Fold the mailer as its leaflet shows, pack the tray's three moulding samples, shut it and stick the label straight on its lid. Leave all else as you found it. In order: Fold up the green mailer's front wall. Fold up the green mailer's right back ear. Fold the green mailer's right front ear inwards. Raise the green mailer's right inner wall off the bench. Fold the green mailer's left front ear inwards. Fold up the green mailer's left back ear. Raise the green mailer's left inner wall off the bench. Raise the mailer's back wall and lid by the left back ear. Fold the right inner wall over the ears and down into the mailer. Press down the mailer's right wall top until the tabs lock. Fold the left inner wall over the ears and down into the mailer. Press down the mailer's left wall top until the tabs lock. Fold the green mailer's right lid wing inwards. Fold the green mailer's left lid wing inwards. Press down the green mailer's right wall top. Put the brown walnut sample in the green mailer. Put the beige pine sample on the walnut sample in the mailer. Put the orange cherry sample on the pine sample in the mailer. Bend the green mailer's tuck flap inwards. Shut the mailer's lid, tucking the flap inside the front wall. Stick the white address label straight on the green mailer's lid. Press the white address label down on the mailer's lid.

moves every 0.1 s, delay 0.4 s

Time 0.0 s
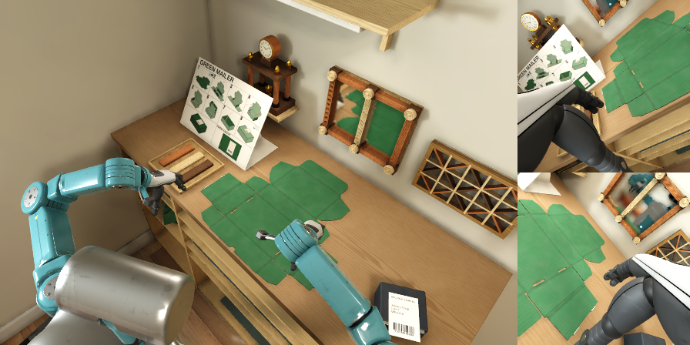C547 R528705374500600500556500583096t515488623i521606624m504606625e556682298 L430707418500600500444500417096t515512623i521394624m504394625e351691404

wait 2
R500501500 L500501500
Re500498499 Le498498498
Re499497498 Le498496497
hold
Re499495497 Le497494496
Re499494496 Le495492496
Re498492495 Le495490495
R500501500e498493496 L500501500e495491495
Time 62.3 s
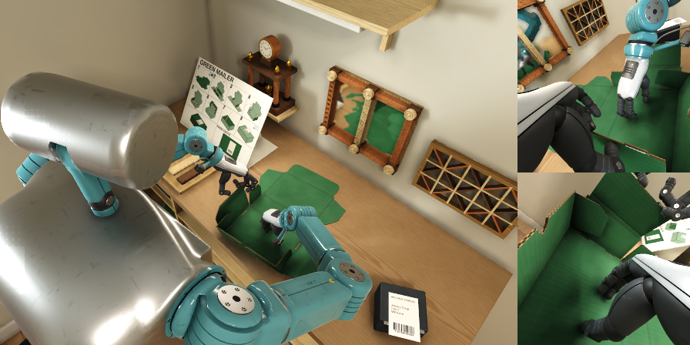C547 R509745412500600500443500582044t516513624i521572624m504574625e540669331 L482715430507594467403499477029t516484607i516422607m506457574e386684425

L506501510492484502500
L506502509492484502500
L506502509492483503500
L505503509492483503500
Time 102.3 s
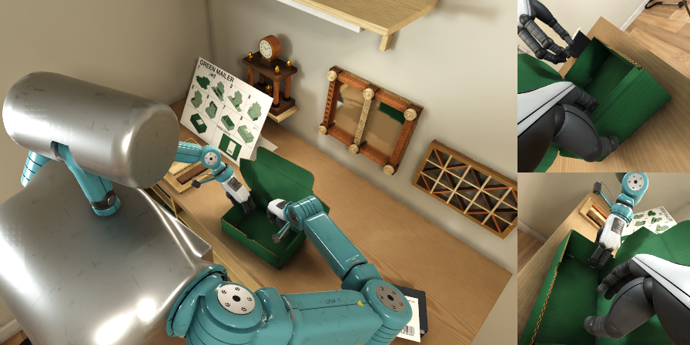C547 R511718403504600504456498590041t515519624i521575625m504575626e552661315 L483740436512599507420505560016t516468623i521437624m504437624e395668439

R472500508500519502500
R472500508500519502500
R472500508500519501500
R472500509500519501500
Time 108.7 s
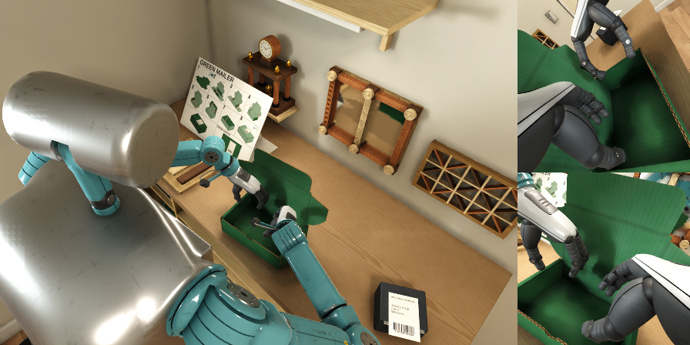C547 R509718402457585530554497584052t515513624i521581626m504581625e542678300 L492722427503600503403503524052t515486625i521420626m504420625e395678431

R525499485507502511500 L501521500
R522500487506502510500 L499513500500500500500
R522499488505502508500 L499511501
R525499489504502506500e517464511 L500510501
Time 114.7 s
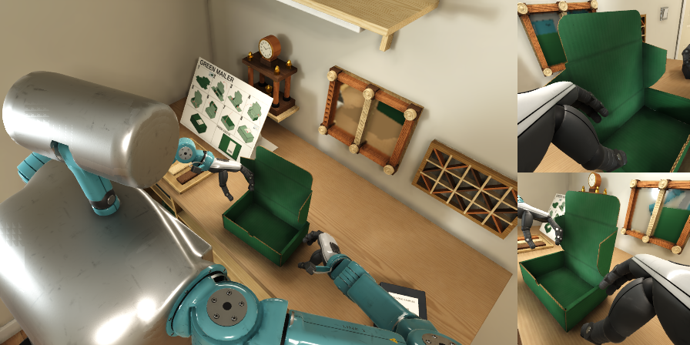C547 R528715377450583525528488595058t515510624i521583626m504583625e560638284 L482717436538581455414513451057t515489624i521417625m504417625e376685421

R471501523497488484500 L475499513486489494500
R471501523496488484500 L478500516487489494500
R471502523496489485500 L484501521488489495500
R475506526497489485500 L501503529491492496500
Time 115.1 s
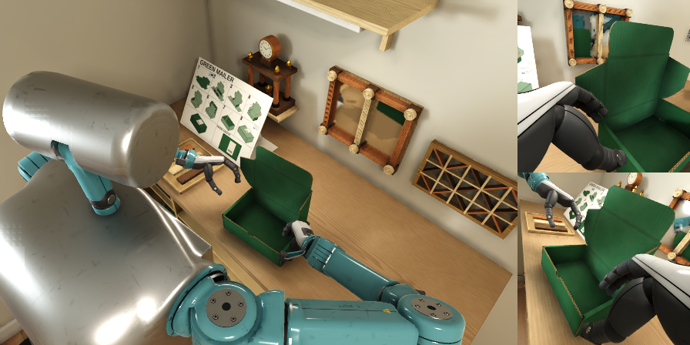C547 R516716385467594512508490599058t515510624i521583626m504583625e561638297 L471716441553567448424509435058t515489624i521417625m504417625e365684417

R482511529497489485500 L518504536494495498500
R495520535498492490500 L529504540
R506529539499497496500 L532504541
R511540534 L535504536
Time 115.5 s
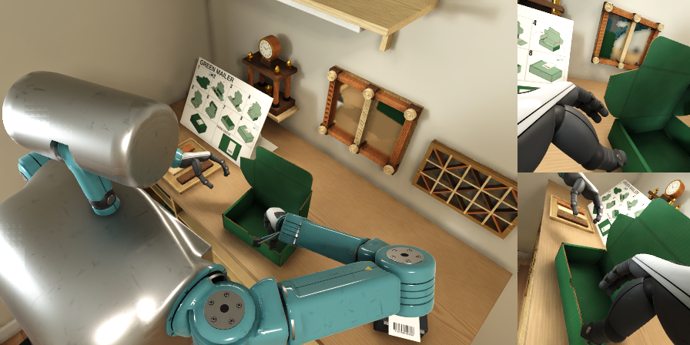C547 R504717395488599503489495599058t515510624i521583626m504583625e558636319 L464715449566553447436502423058t515489624i521417625m504417625e359683413

R512545527 L538503527
R510543517 L539503504
R507536509 L536503482
R504529502 L519502474
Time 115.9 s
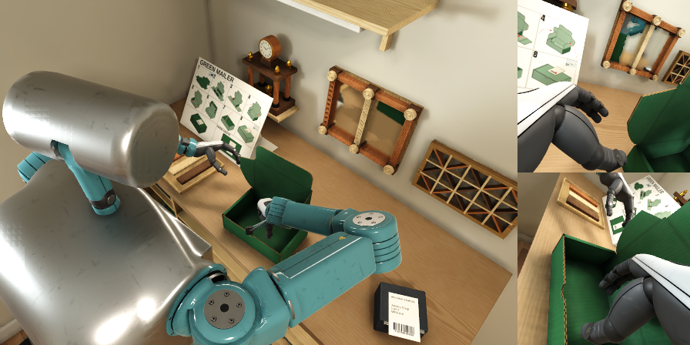C547 R504726409500600500479500598058t515510624i521583626m504583625e549637338 L476717466568550446438500421058t515489624i521417625m504417625e376686420

R502523500 L501501477
R500514500 L490500479
L488501478
Rt501503501 L493499476
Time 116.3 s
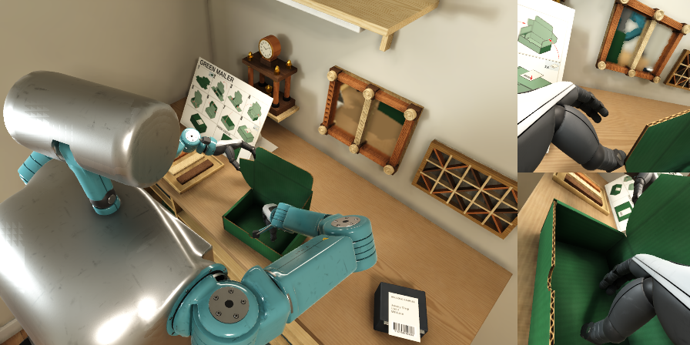C547 R507743416500600500479500598058t515510624i521583626m504583625e542648344 L491718465568550446438500422058t515489624i521417625m504417625e391686423

Ri500505500 L499495474t501503500
Rt501504501m500502501 L507491473t502506500
Rt501505500i500506500 L515488475t504508501
Ri501507500m499502501 L522491481t504509501
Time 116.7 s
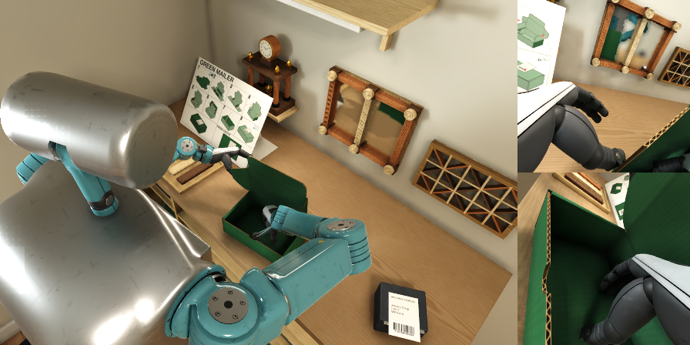C547 R507745417499600501479499598059t514507624i521580625m504583625e541651344 L487718456568551447439500421054t514486624i521417625m504417625e384688419

Rt502505500 L526495488t505507501
Rt502505501i501506501 L527497498
Rt502506501 L527498506t503501500
Ri500503501m500501502 L525499512t502498500
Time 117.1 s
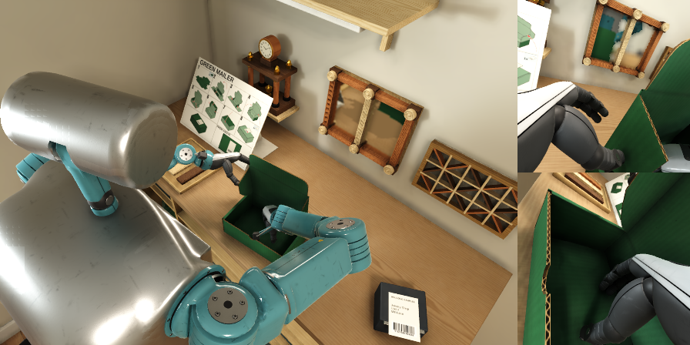C547 R507745417500600500479500598059t514508624i521581625m504583625e540651345 L490714446568551447438500421057t513489624i521417625m504417625e379689417

Rt502504500i500502500m500501501 L521499514t502497500
R501514497t501506500i500498500m500499500 L513500511t502496500
Rt501510500i499494500m500497500 L506500505t502495500
Lt501494500
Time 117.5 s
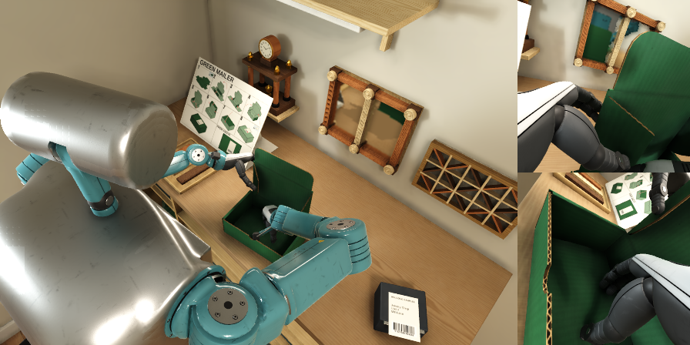C547 R507745417500600500479500598060t514509624i521585626m504583625e541651344 L501712445568550446438500421064t516495625i521417625m504417625e388690417

Lt501494500
Rt501510500 L501501502t501494500
Rt502509500i500496500m500499500 Lt501494499
hold
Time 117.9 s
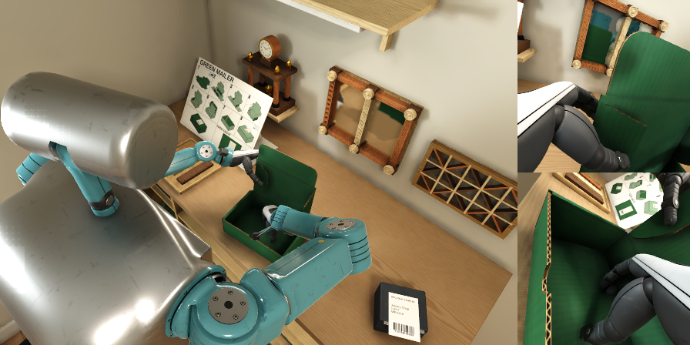C547 R507745417500600501479499598060t514508624i521584626m504582625e541651344 L505712448568550447438500421062t516494624i521417625m504417625e395689419

Lt500495500
Rt501508500
Lt499496500
Lt499497500
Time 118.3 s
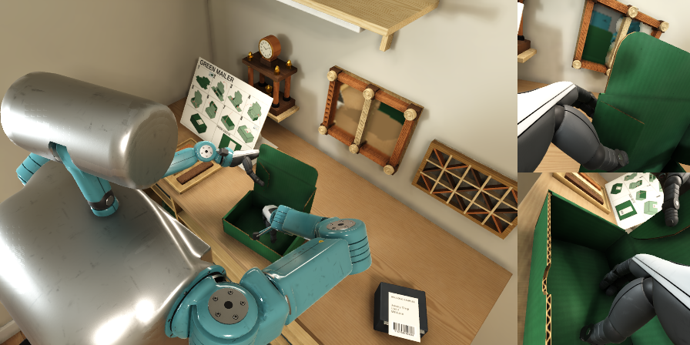C547 R507745417500600501479499598060t514508624i521584626m504582625e541651344 L505712448568550447438500421058t517490624i521417625m504417625e395689419

Ri500497500
Lt499498500
Rt501507500m501500500 L492502498t499502500i500497500m500497500
Rt501505500i500499500m500501500 L474504489
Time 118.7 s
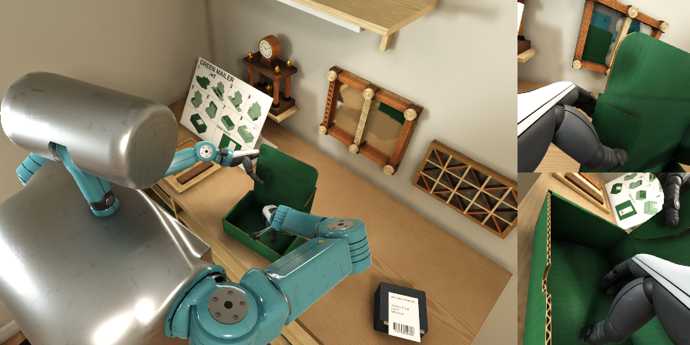C547 R507745417500600501479499598060t514508624i521584626m504582625e540651344 L505712448568550447438500421057t516489624i521417625m504417625e395689419

Rt501502500i500501500m500503500 L458504489500499500500t499503500
Rt501501500i500502500m500504500 L451501502t499502500i500499500
R501504493e503501497 L451497517499499499500
R500484486m500503501 L453495526499499500500
R498465482500502500500 L463494523t500501500
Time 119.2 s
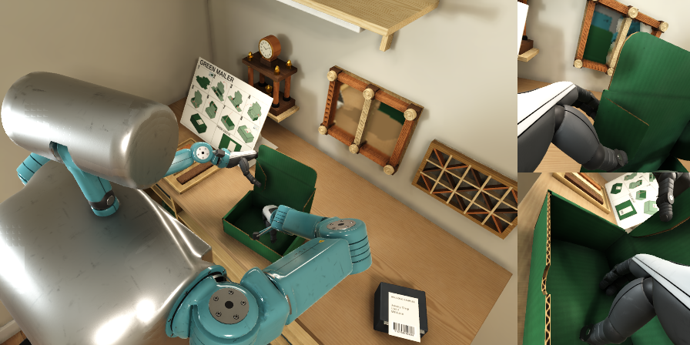C547 R507745417499600500479499598060t514507624i521584625m504582625e540651344 L501712446568550447439500421061t516490624i521415625m504415625e389690418

R496454482500507500500 L480495511
R496460481500512500500m500499500
R498469480500516500500e513491482 L500501501500500500500
R502478478500518500500
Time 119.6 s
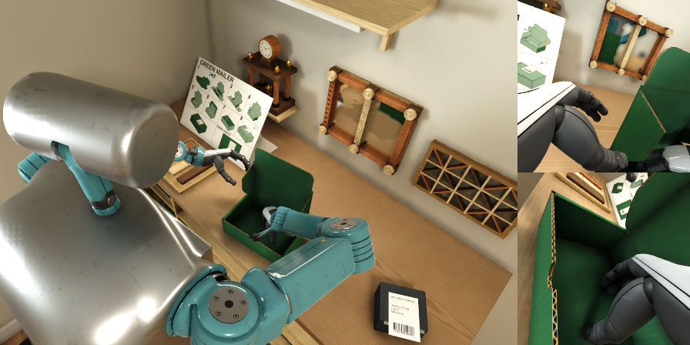C547 R507743414500600500479500598062t515509624i521586625m504586625e543649343 L480712451569550448440500420063t515492624i521414625m504414625e371687417

R504483475500519500500
R507488474499520500500
R510492474499520500500
R514496475500519500500
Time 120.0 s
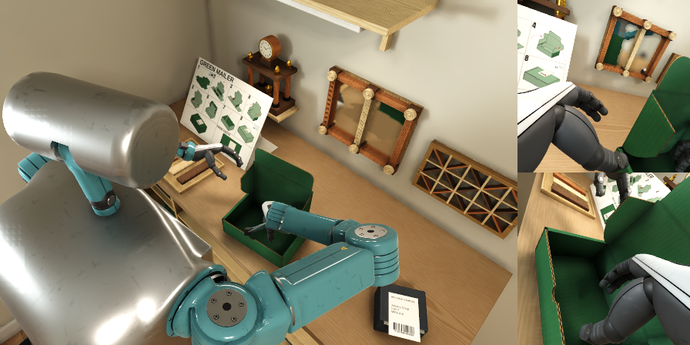C547 R506726406500600500495500600062t515508624i521586625m504586626e550642334 L475711454569550448440500420064t515493624i521414625m504414625e368685418

R517498478500519500500e505504484
R519502480499519500500e504503487
R520509483499517500500e502506488
R516511487500513500500
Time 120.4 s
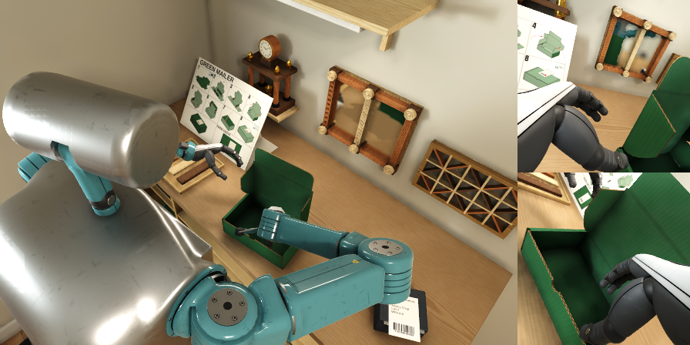C547 R509720395500600500524500597062t515508624i521586625m504586625e554644326 L475711454569550448440500420064t515493624i521414625m504414625e368685418

R509507493500507500500
hold
hold
hold
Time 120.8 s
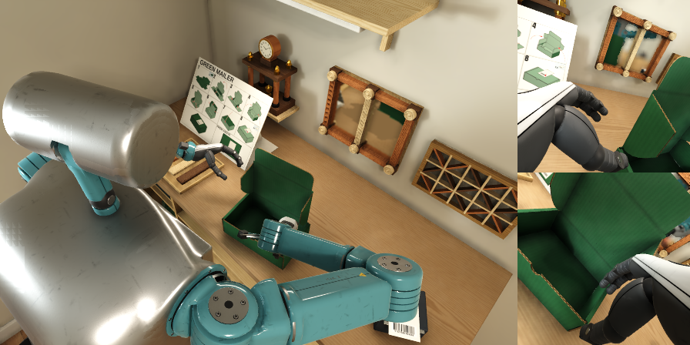C547 R516721387500600500549500587062t515508624i521586625m504586625e556646320 L475711454569550448440500420064t515493624i521414625m504414625e368685417

R500502500t500506500i500495500m500495500
R500504500i500490500
R500505500i500495500m500495500
R501505500500499500500t500504500i500495500m500495500
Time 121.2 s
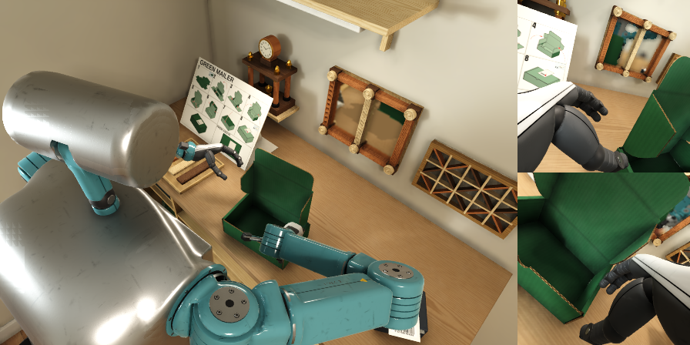C547 R519723385500600500554500584062t515508624i521586625m504586625e556647318 L475711454569550448440500420064t515493624i521414625m504414625e368685417

R501504500t500504500i500497500m500495500
R501504500t500499500i500499500m500499500
R501507500t500505500i500496500m500498500
R500509500t500501500i500499500
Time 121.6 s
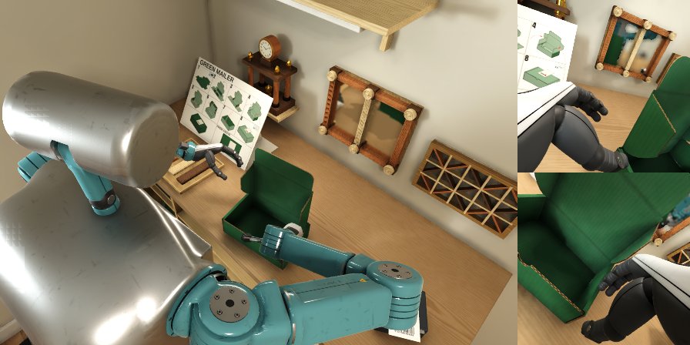C547 R519724385500600500554500584051t515513624i521579625m504581626e556648318 L475711454569550448440500420064t515493624i521414625m504414625e368685417

R499510500t500504500i500497500
R499511499t500501500i500501500
R499514498t500500501
R499517498t500499500i500504501
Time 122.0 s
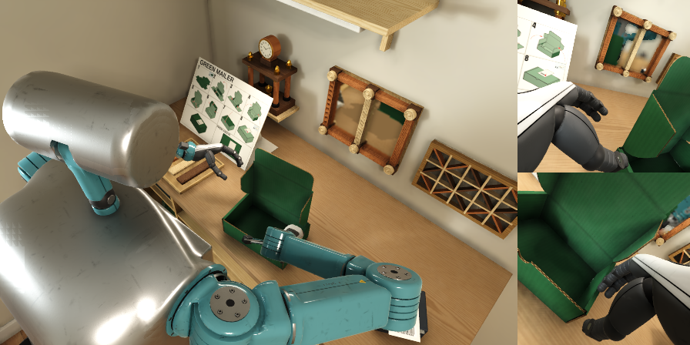C547 R519726385500600500553500585046t515516624i521576625m504577626e556649318 L475711454569550448440500420064t515493624i521414625m504414625e368685417

hold
Ri501506502
R499515495i502508503
hold
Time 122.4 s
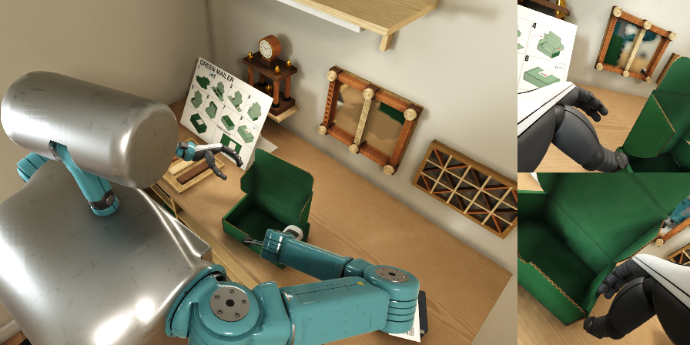C547 R519727386501600503553497585040t515518624i521572624m504576626e555651318 L475710454569550448440500420064t515493624i521414625m504414625e368685417

Ri502509503
Ri502510502
Ri502511502
R499505496t500495500i503517502m500505500e500496504
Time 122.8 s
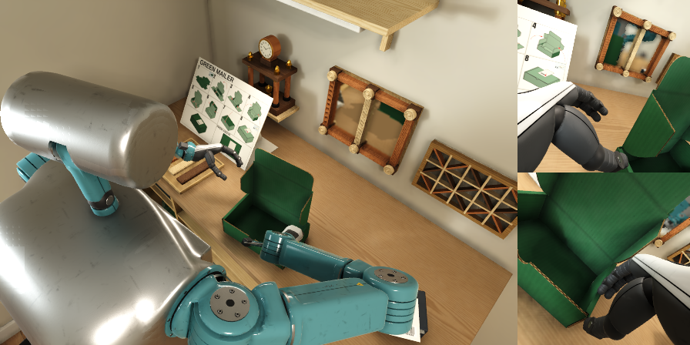C547 R519727386501600504553496585040t515518624i520571624m504576626e555651317 L475711454569550448440500420064t515493624i521414625m504414625e368685417

R499487497t500490500i503525500m500511500e504486503
R500478500t500489500i503527499m500511500e505483502
R500483501t500492500i499508499
Ri498494500m500503500
Ri498490500
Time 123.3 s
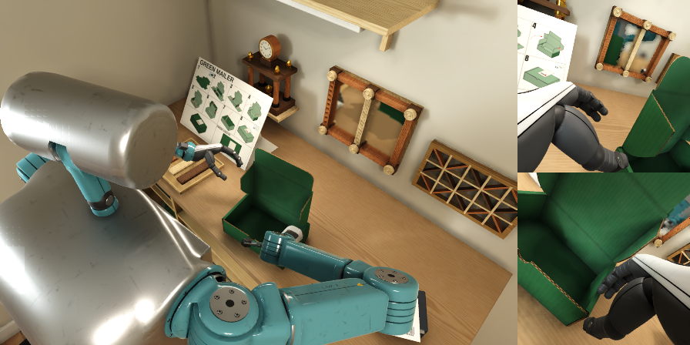C547 R519727385501600503553497585044t515517624i521575625m504577626e555650317 L475711453569550448440500420064t515493624i521414625m504414625e368685417

R500500500
R502499499 L499501501500499500500
R512493491501502499500 L491502507502493503500
R523486482503505498500 L482503513504487507500e480488501
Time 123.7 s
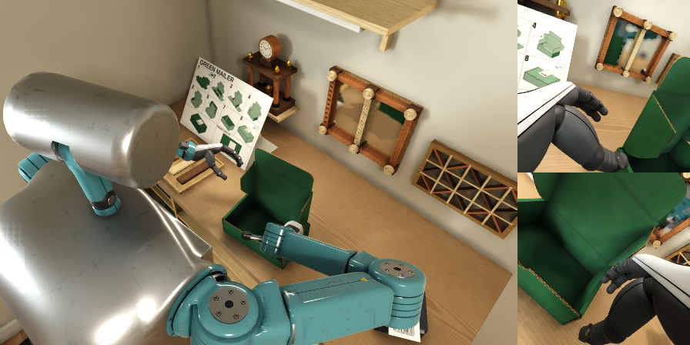C547 R519721385500600500553500585070t515506624i522594625m504587626e556646318 L475710454569550448440500420064t515493624i521414625m504414625e368685418

R527482477503506497500 L479503515505484508500
R527482477503506497500 L480503515504484508500
R526481478503507498500 L480504516503484508500
R524482479503506498500e503488466 L480504517503484508500
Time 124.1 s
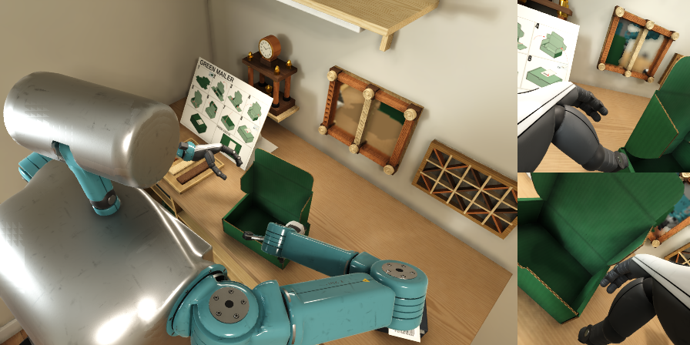C547 R521720384500600500554499584067t515505624i521588625m504588626e557645316 L474711455570552451443500417064t515493624i521414625m504414625e366685417

R515488486502504498500e502490479 L480504517504483508500
R506496494 L480503516503483509500
L481504516502483509500
L482504517501484509500
